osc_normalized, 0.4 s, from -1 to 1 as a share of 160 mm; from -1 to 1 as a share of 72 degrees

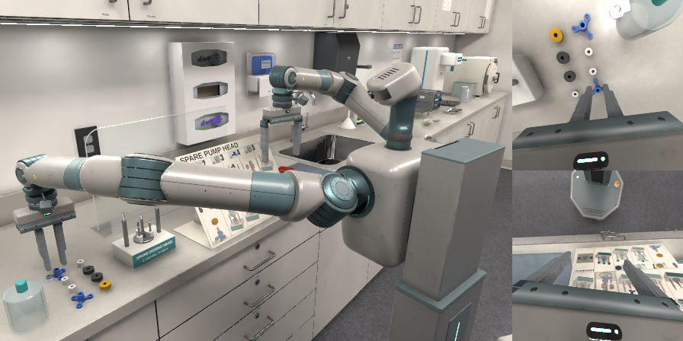R 435 79 235, 0 0 -100, 0 100 0, 128. L 525 789 47, 0 0 -100, -10 100 0, 27. Base. Camera -479 891 615, 75 -57 -34, -61 -79 0

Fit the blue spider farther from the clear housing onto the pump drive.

[0.000, 0.000, 0.000, 0.000, 0.000, 0.000, -1.00, -0.003, 0.000, -0.105, 0.000, 0.000, 0.000, 0.58, 0.000, 0.000, 0.000]
